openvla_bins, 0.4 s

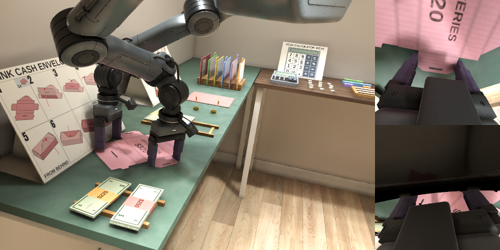R -255 49 1095, -6 96 28, 28 -25 93, 94. L -70 101 1021, -15 90 41, 80 -13 58, 79. Base. Camera 489, 9 -93 -37

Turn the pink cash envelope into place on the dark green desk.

127 129 124 128 128 128 254 126 130 124 127 131 129 188 128 128 128
